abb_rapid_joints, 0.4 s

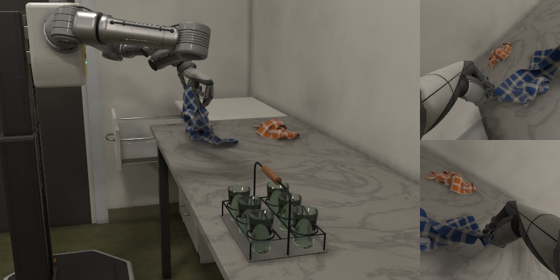R joints 78 38 -90 126 45 -100 128, 561 -46 976, 0 0 -100, 92 -38 0, 0, tips 17 40 135, 26 54 136, 6 54 135, -11 46 60. L joints 37 65 -45 136 39 -78 63, 561 243 1006, 0 -1 -100, -99 17 0, 0, tips 17 -44 135, 26 -53 135, 8 -52 136, -11 -47 61. Torso joints 774. Base. Camera 139 -1779 1319, 24 93 -26, 97 -25 0
T_ROB_R: MoveAbsJ [77.7,37.9,-89.7,126.0,44.8,-100.4,128.4], vmax, fine, tool0;
T_ROB_R: g_MoveTo 0.0;
T_ROB_R: Set_thumb [16.7,39.7,135.1];
T_ROB_R: Set_index [25.8,53.7,135.6];
T_ROB_R: Set_middle [6.1,53.5,135.4];
T_ROB_R: Set_ring [-10.7,46.4,60.5];
T_ROB_L: MoveAbsJ [36.7,65.3,-45.3,135.7,39.3,-77.8,62.9], vmax, fine, tool0;
T_ROB_L: g_MoveTo 0.0;
T_ROB_L: Set_thumb [17.3,-43.6,134.8];
T_ROB_L: Set_index [25.7,-53.5,135.4];
T_ROB_L: Set_middle [7.6,-52.3,135.7];
T_ROB_L: Set_ring [-10.7,-46.6,60.5];
Set_torso [774.0];
Set_base [0.0,0.0,0.0];

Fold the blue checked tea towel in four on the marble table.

T_ROB_R: MoveAbsJ [81.5,47.3,-85.9,131.6,48.1,-95.5,118.1], vmax, fine, tool0;
T_ROB_R: Set_thumb [18.6,57.3,129.0];
T_ROB_R: Set_index [23.8,46.3,132.8];
T_ROB_R: Set_middle [5.7,46.5,131.5];
T_ROB_R: Set_ring [-10.7,46.5,60.5];
T_ROB_L: MoveAbsJ [43.2,65.3,-42.9,136.7,45.3,-84.6,66.2], vmax, fine, tool0;
T_ROB_L: Set_thumb [18.8,-60.0,128.7];
T_ROB_L: Set_index [23.1,-45.0,132.0];
T_ROB_L: Set_middle [5.8,-45.1,131.9];
T_ROB_L: Set_ring [-10.7,-45.9,60.9];
Set_torso [776.0];
